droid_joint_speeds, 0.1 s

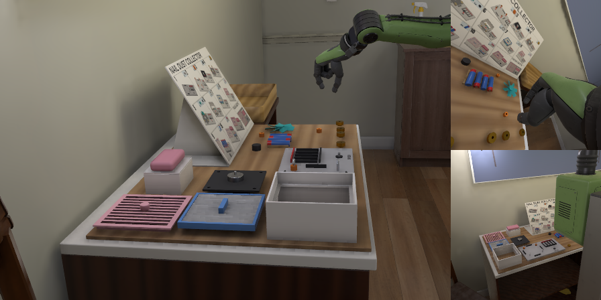R joints -5 44 110 -79 47, 444 -468 946, -3 -31 -95, 80 -58 16, 14, tips 15 26 125, 15 67 126, 7 43 74, -10 40 66. Torso joints 797. Base. Camera 630 1047 1238, 8 -95 -30, -100 -6 -6

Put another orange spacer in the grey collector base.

[0.12, -0.07, -0.36, 0.02, 0.45, 0.86, 0.000, 0.000, 0.000, 0.000, 0.000, 0.000, 0.000, 0.000, 0.000, 0.000, 0.000, 0.000, 0.000, 0.000, 0.000, 0.00]
